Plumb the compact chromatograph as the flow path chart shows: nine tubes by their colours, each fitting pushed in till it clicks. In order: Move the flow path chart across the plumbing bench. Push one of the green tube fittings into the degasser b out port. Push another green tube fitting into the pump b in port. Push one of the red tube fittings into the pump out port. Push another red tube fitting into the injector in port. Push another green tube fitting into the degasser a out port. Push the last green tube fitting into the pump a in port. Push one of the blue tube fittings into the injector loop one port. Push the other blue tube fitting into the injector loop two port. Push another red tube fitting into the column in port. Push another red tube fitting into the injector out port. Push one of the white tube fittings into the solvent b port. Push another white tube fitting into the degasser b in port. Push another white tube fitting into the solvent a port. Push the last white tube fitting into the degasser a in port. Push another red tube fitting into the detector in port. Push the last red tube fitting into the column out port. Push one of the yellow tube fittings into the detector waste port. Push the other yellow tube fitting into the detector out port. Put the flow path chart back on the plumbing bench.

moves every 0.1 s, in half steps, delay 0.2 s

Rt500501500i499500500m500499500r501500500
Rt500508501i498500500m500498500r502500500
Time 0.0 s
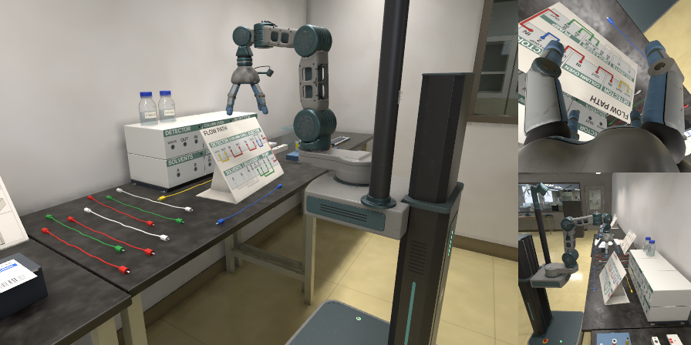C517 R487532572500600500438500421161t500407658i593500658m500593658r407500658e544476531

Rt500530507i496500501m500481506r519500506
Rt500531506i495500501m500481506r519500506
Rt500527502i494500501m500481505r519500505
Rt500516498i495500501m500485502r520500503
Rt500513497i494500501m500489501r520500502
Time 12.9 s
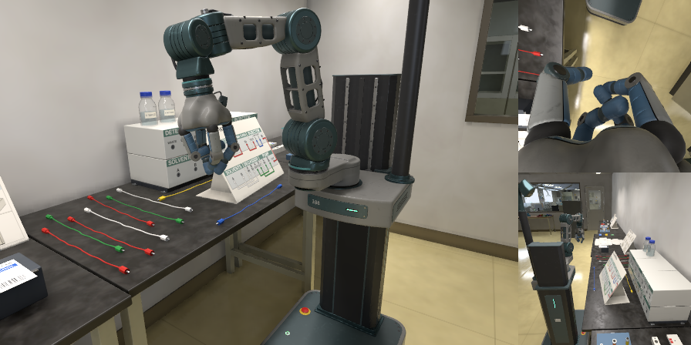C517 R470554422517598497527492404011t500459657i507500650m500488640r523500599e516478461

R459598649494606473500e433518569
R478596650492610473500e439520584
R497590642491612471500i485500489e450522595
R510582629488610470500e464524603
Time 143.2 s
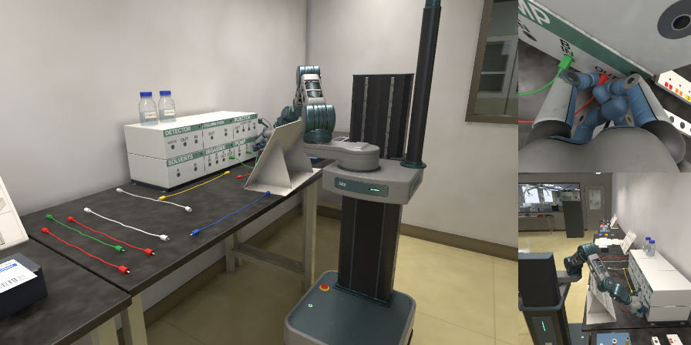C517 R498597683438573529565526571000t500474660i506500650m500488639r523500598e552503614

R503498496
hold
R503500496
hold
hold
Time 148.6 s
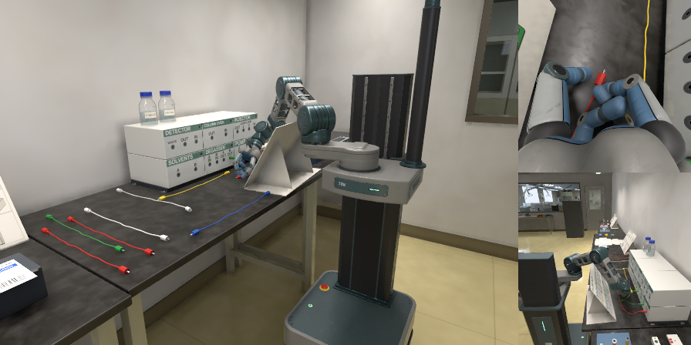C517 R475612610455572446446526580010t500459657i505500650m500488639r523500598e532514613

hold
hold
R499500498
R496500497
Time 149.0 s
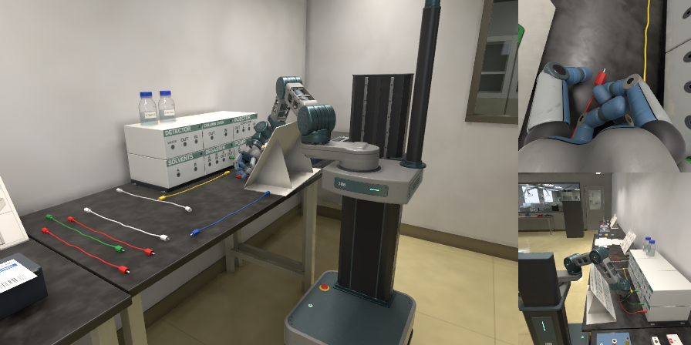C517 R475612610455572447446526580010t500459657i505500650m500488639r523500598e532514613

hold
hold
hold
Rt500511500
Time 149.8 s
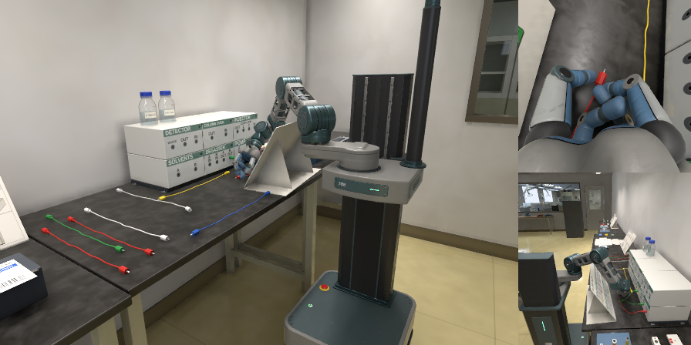C517 R475612610455571446446526580000t500469659i505500650m500488639r523500598e532514613

Rt500519496
Rt500524491
Rt500529485
Rt500529485
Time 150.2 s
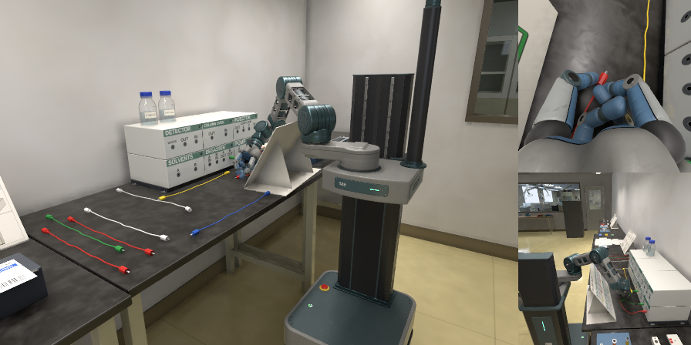C517 R476611609456571445446527579000t500473662i505500650m500488639r523500598e532514613

hold
Rt500530484
hold
hold
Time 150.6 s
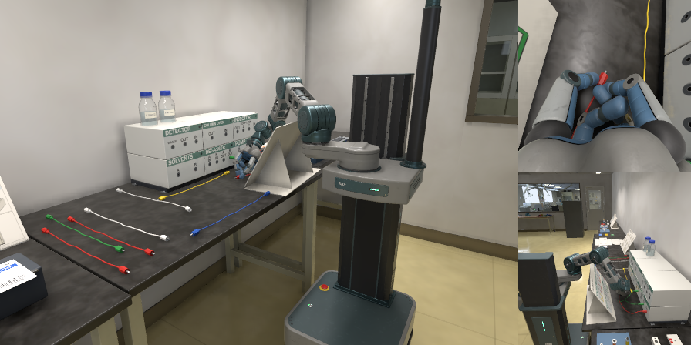C517 R475611609456571445445527579000t500474661i505500650m500488639r523500598e532514613

R500482504502504499500
R503454505500508500500
R509428511501512502500
R516416521501518502500
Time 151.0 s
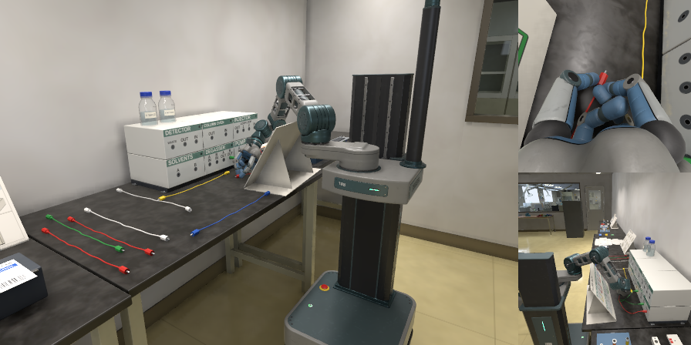C517 R475607610455571446448528581000t500474660i505500651m500488639r523500598e533511611

R519410531500524500500
R522406536500528500500
R524406539500530500500
R524406539500530500500
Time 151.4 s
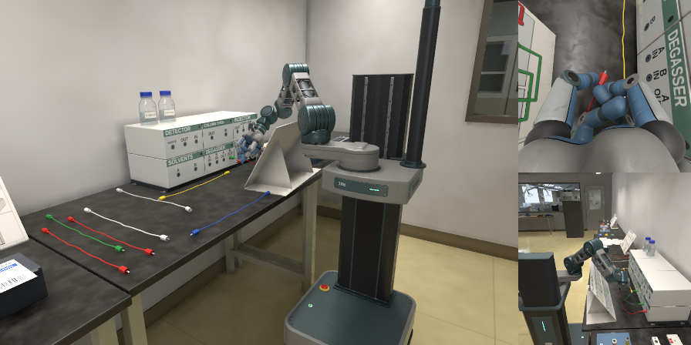C517 R479588616446572456462526589000t500474660i506500651m500488639r523500598e541498605

R526410543498530501500
R527414545498532501500
R534420552500534500500
R537426559500534500500
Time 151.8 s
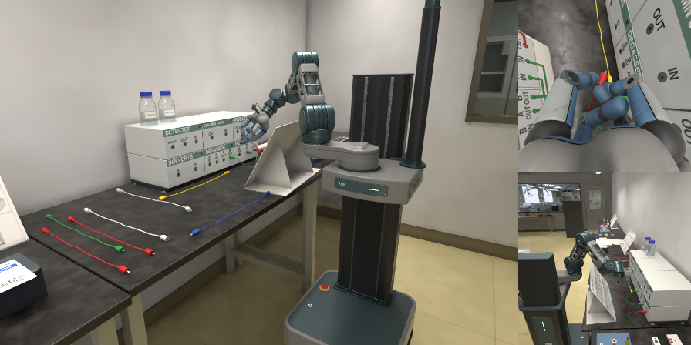C517 R484569626437571469483527595000t500474660i506500651m500488639r523500598e549488597

R542440568500534500500
R547456577500536500500
R550474582501536502500
R551488584501534502500
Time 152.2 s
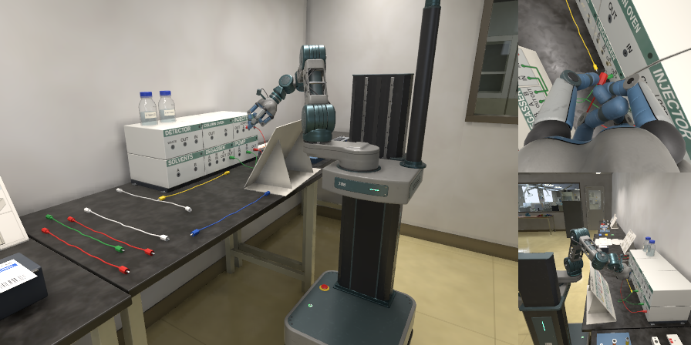C517 R492556640432572486508526596000t500474660i506500651m500488639r523500598e555484594

R550500587500532500500
R550508587500534500500
R544516588500534500500
R538522586500534500500
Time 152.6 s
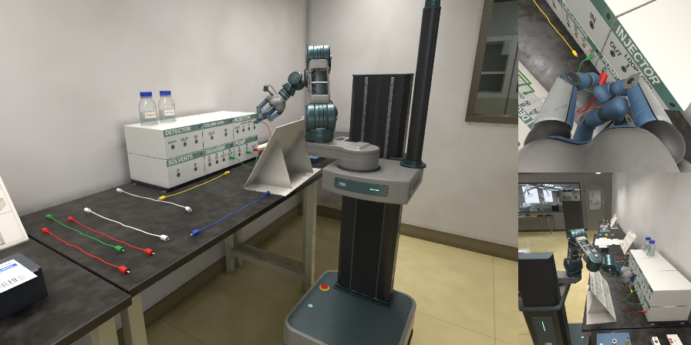C517 R501555656430572501528526592000t500474660i506500651m500488639r523500598e559485597

R525534582502532499500
R510542572502528499500
R492544552502518499500
R482538533502510499500
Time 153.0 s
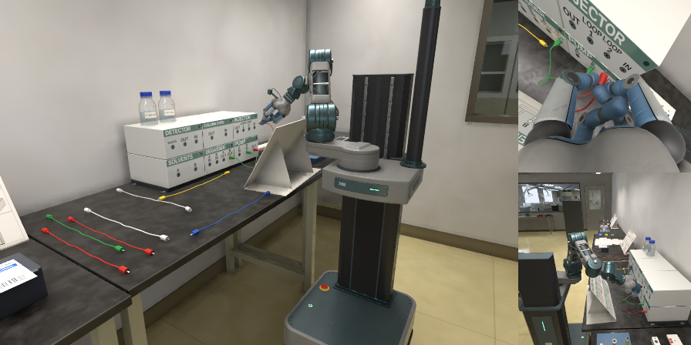C517 R508562676433572518551527582000t500474660i506500651m500488639r523500598e562489605

R484522516
hold
hold
hold
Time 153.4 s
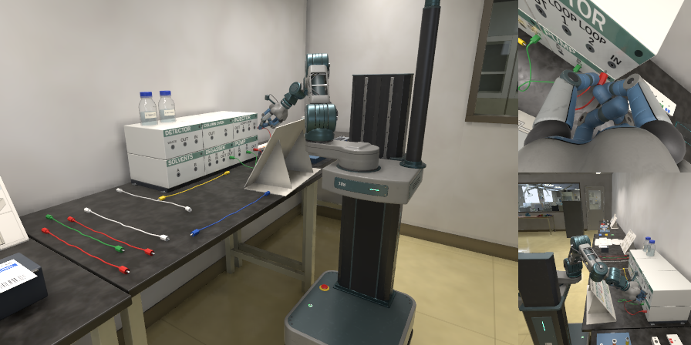C517 R506567681434572521554526580000t500474660i506500651m500488639r523500598e560492608

R495500498500508500500
R493500499500518500500
R489500501501522497500
R489500501501520497500
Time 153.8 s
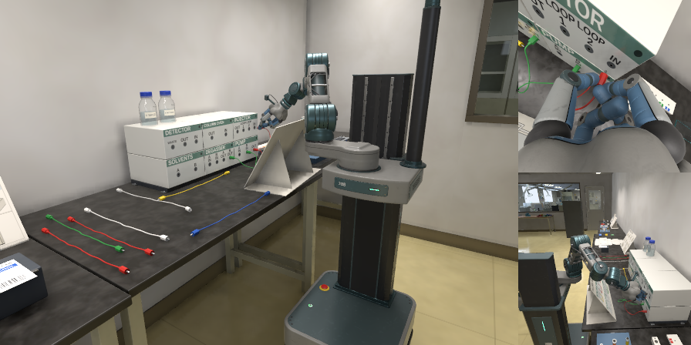C517 R505567681435572525559526576000t500474660i506500651m500488639r523500598e559491605

R489500504499514498500
R488498507
R487498509500502500500
R489498509
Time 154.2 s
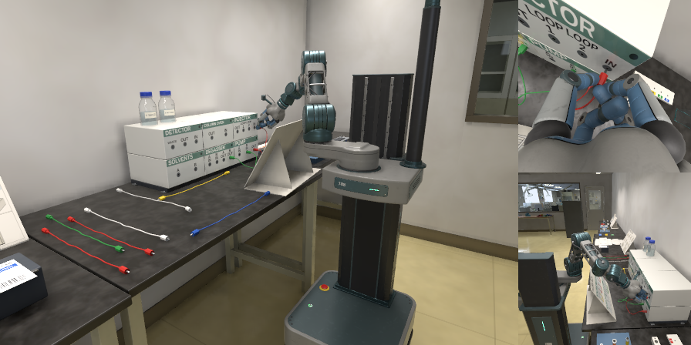C517 R503567682439573532567526570000t500474660i506500651m500488639r523500598e555489602

R492498507
hold
hold
hold
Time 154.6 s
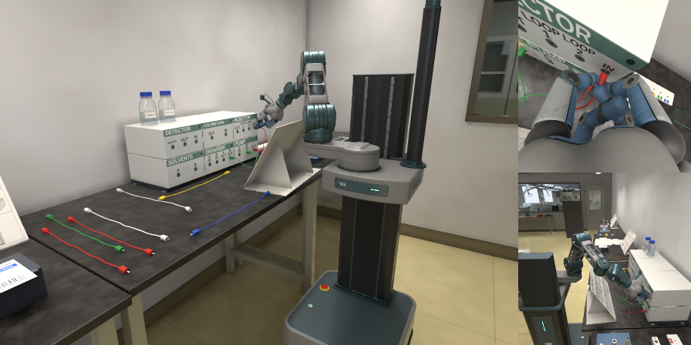C517 R502567683439573532567526569000t500474660i505500650m500488639r523500598e555490602

R494500506
R490500508
R489500509
R488500511
R486500512
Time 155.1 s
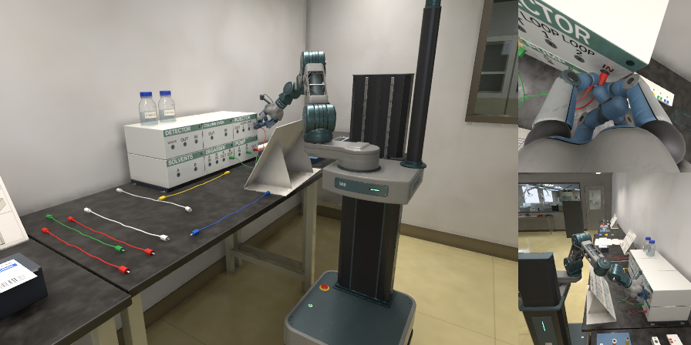C517 R501567683439573531567526570000t500474660i505500650m500488639r523500598e555490603

hold
hold
hold
hold
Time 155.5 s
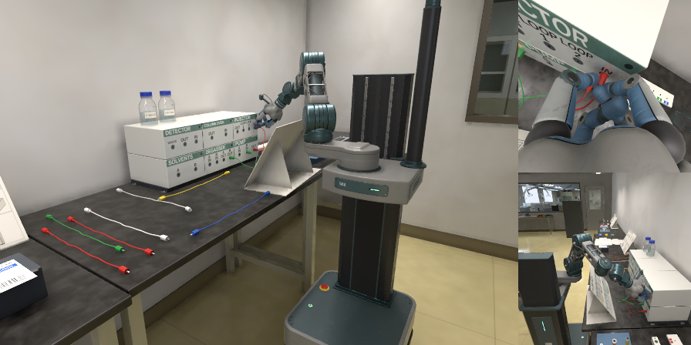C517 R500567684439573531567526570000t500474660i505500650m500488639r523500598e554491603

R498500501
R503500496
R504500495500500500500
hold
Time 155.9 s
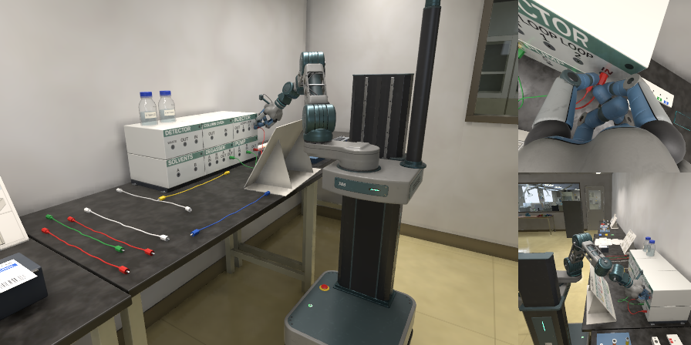C517 R501567684439573532567526570000t500474660i506500651m500488639r523500598e555490603

hold
Rt500489499i489500494
Rt500489497i485500489
Rt500490496
Rt500486497
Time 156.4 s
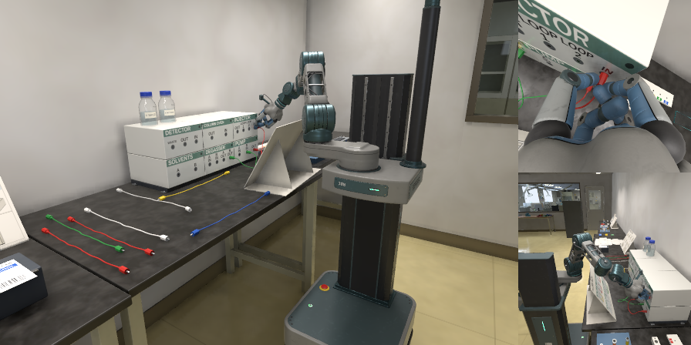C517 R501567684439573532567526570000t500471659i505500651m500488639r523500598e555490603

Rt500490500
Rt500495501
Rt500501501
hold
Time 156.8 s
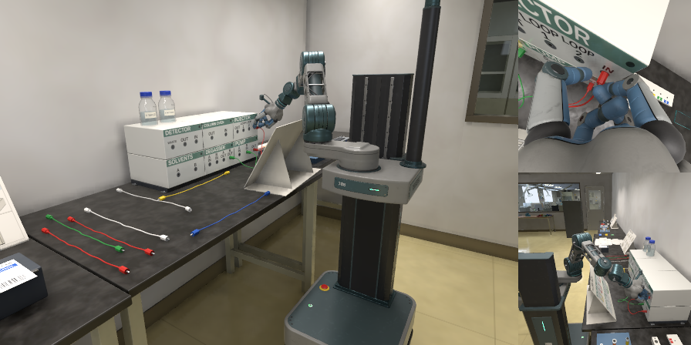C517 R501567684439573531567526570013t500456657i505500651m500488639r523500598e555490603

Rt500502500
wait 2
R508484486
R516468471
R506462444
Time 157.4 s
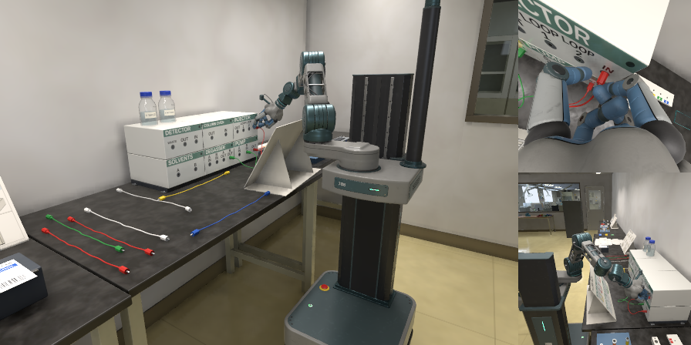C517 R502566683439573531567526570010t500458657i505500651m500488639r523500598e555489601

R489470422
R470482405500500500500
R462488398
R458492395500500500500
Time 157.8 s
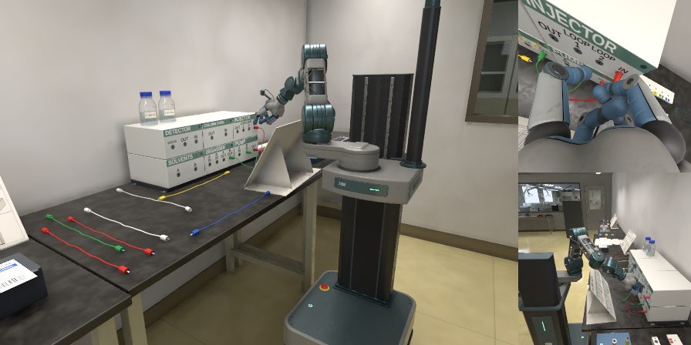C517 R500560668439572532567526570010t500459657i505500651m500488639r523500598e553482587

R458496395
R458498395500500500500
R459498397
R458498400
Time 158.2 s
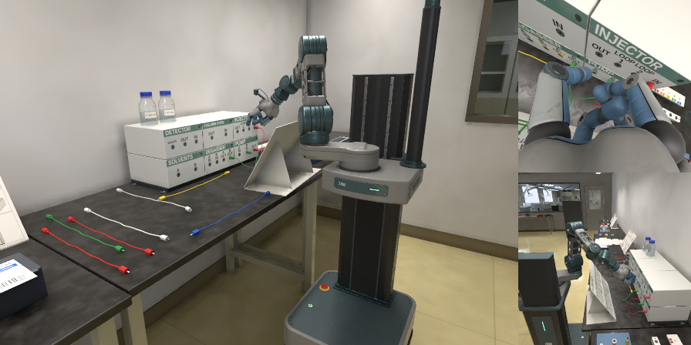C517 R492558646439572533567526570010t500459657i505500651m500488639r523500598e549478566

R461498405500500500500
R468500422
R477500442
R487500468
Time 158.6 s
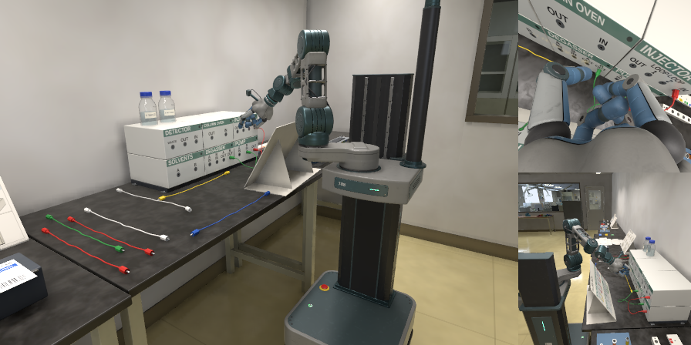C517 R484558626438571533567526570010t500459657i505500651m500488639r523500598e547476549

hold
hold
hold
hold
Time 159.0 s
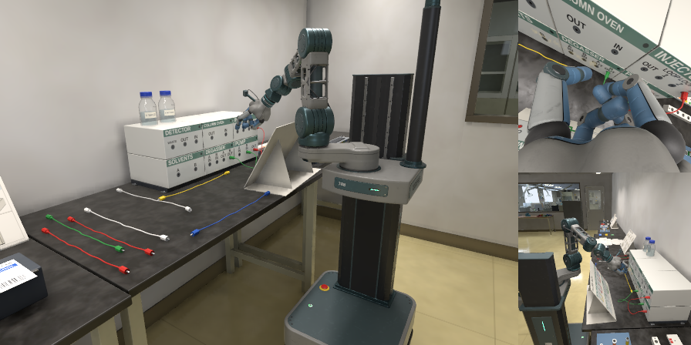C517 R483558622438572533567526570010t500459657i505500651m500488639r523500598e548476545

hold
B504500500
B512500500
B520500500
B528500500
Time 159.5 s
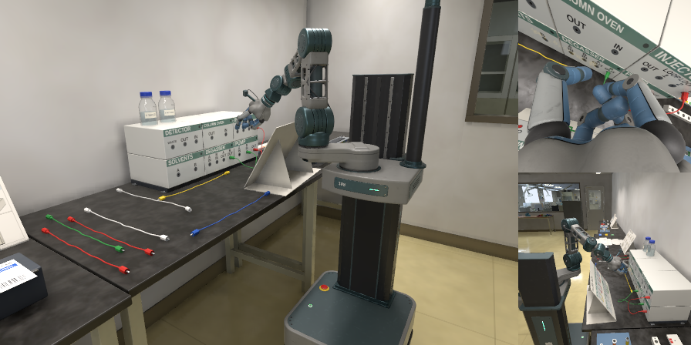C517 R482558620438572533567526570010t500459657i505500651m500488639r523500598e546476544

B536500500
B543500499
B549500499
B554500500
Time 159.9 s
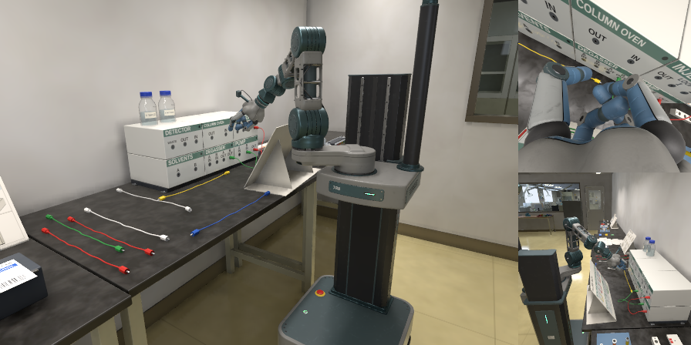C517 R473558608438572533567526570010t500459657i505500651m500488639r523500598e538476531

B559500500
B564500500
B567500499
B569500499
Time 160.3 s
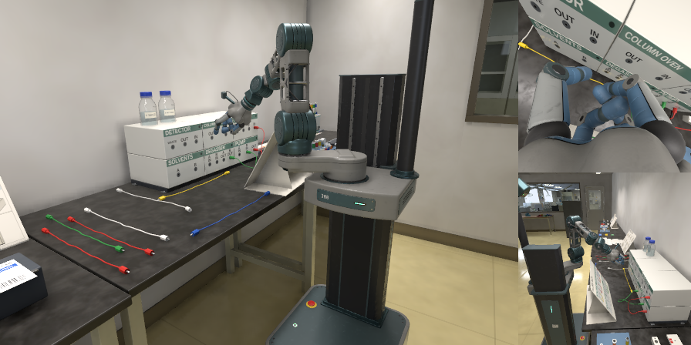C517 R458558587438572533567526570010t500459657i505500651m500488639r523500598e523476510

B570500499
B570500500
B568500500
B566500500
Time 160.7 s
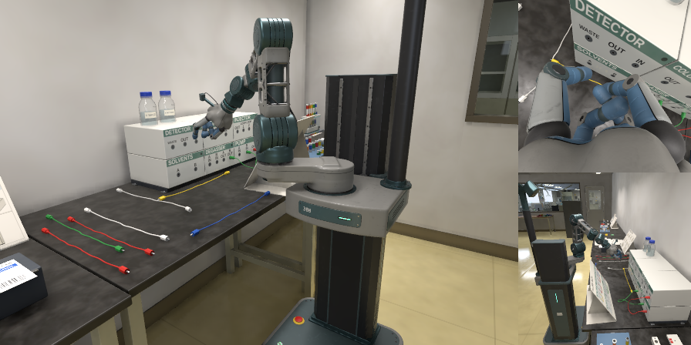C517 R441558562439572533567526569010t500459657i505500651m500488639r523500598e505476485

B564500500
B560500499
B555500499
B550500500
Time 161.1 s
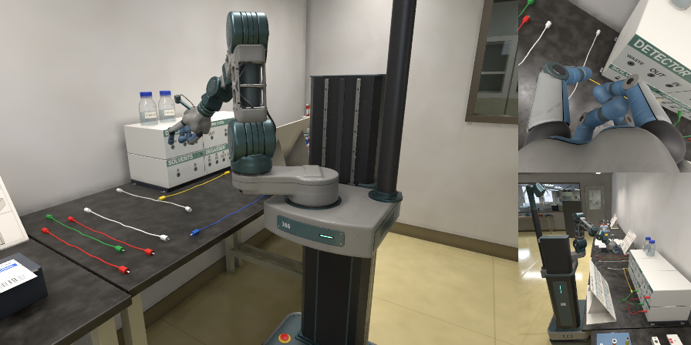C517 R424558538439572533567526569010t500459657i505500651m500488639r523500598e489476462

B543500500
B536500500
B529500500
B521500500
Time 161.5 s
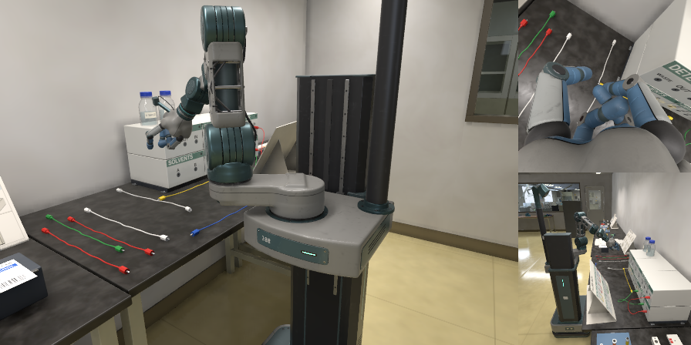C517 R413558523439572533567526569010t500459657i505500651m500488639r523500598e478476446

B512500500
hold
hold
hold
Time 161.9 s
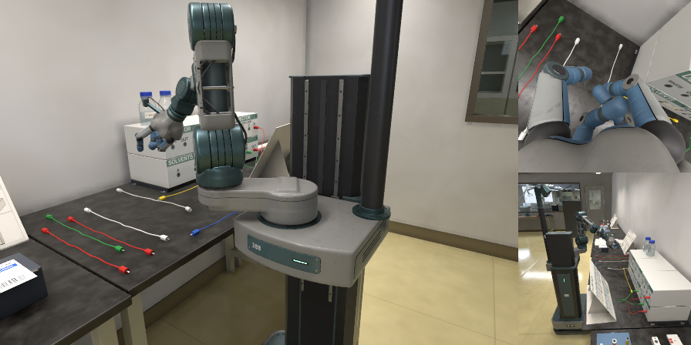C517 R410558518439572533567526569010t500458657i505500651m500488639r523500598e474476441

hold
hold
hold
R476500495
R453500490
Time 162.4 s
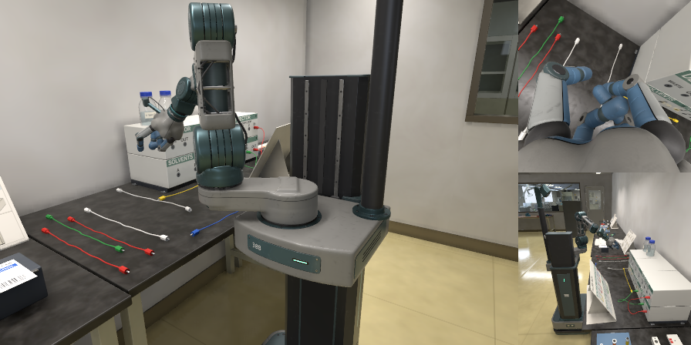C517 R410558518439572533567526569010t500459657i505500651m500488639r523500598e474476441

R424500483
R407500481
R395500476
R392498475
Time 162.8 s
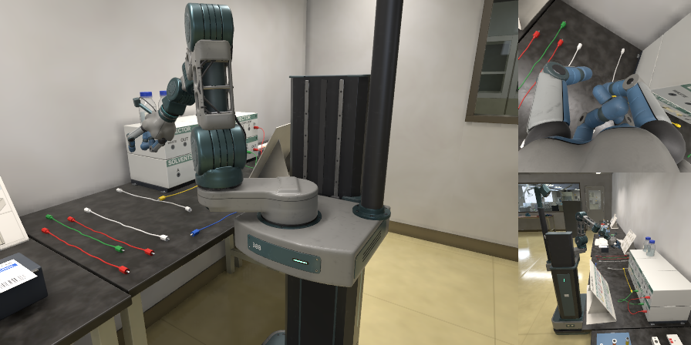C517 R399558515439572533567526569010t500459657i505500651m500488639r523500598e470476442

R390498475
R390502475
R390510475
R393520477
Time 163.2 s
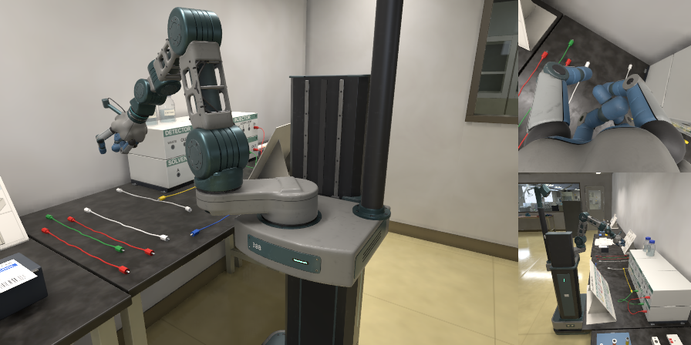C517 R376558510439572533567526569010t500459657i505500651m500488639r523500598e460479445

R400538478
R408556478
R419572481
R427584484
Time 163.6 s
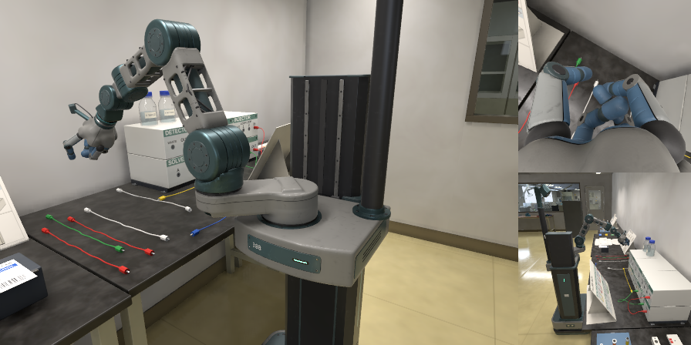C517 R355564505439572533568526569010t500459657i505500651m500487639r523500598e446486448

R436590488
R440594488
R448594488
R453592490
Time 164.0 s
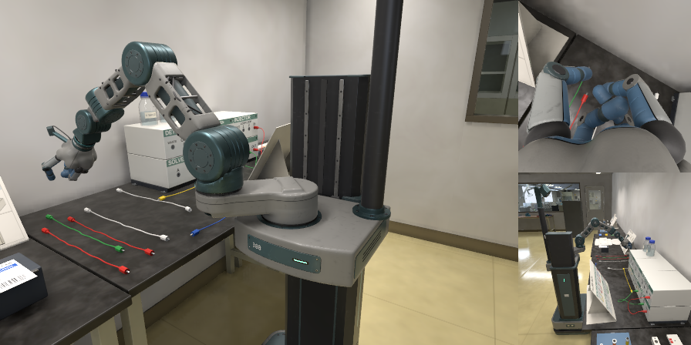C517 R339582502439572533568526569010t500459657i505500651m500487639r523500598e431499451

R467578493
R484560495
R496532500
hold
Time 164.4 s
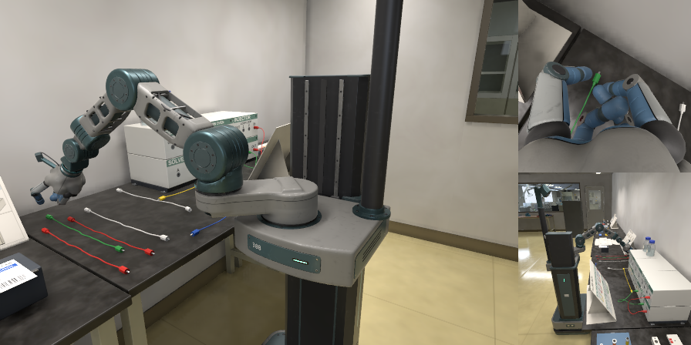C517 R330599500439572533567526569010t500459657i505500651m500487639r523500598e423511453

hold
hold
R495518507500502500500
R488536511500504500500
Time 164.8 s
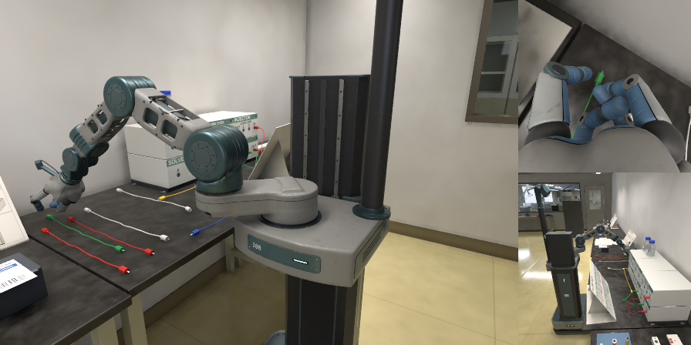C517 R330602500439572533567526569010t500459657i505500651m500487639r523500598e422512453

R488540511
R492532507498502501500
R499526503
R500522500
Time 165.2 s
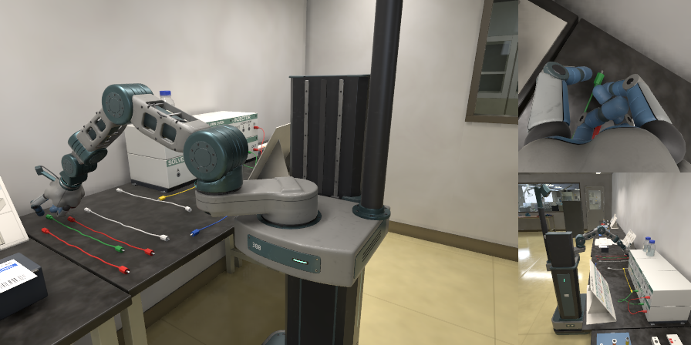C517 R328608502439572534569526568010t500459657i505500651m500487639r523500598e419518455

R500512500
hold
hold
Rt500514502
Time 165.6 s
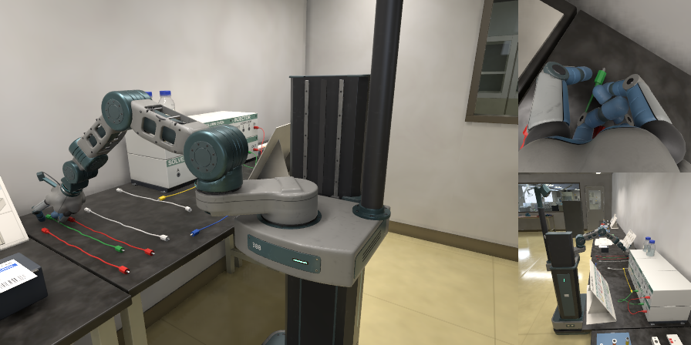C517 R328612502439572534569526568010t500459657i505500650m500487639r523500598e419520455

hold
Rt500516500
Rt500519497
Rt500520495
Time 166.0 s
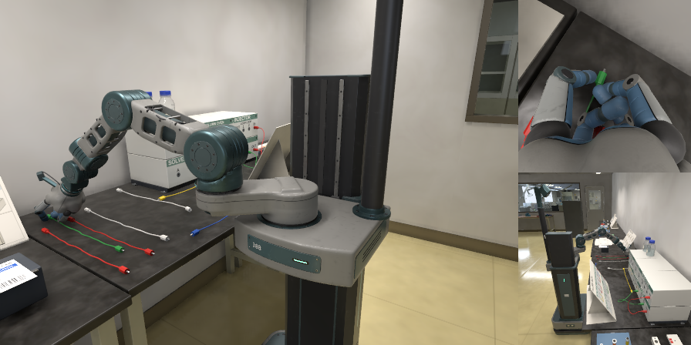C517 R328611502439572534569527568000t500469659i505500650m500487639r523500598e419520455

Rt500521493
Rt500526489
R502508503501502497500t500529485
Rt500530484
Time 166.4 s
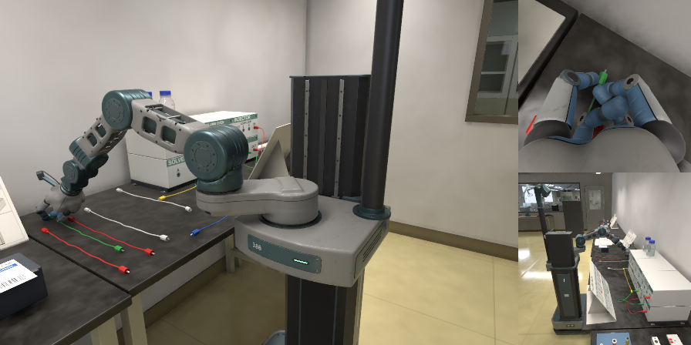C517 R328611501438571534568527568000t500474661i505500651m500488639r523500598e419520455

R503508501
hold
hold
R504480500499500498500
R505452497500498500500
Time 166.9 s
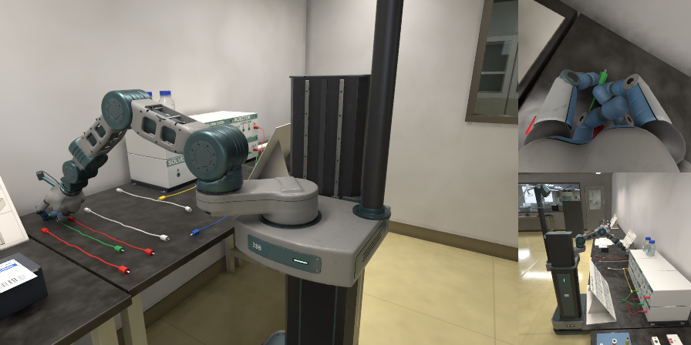C517 R328611501439571534569527567000t500474660i505500651m500488639r523500598e419520455

R509420491501496502500
R521408484500496500500
R529400482499496498500
R534396479499496498500
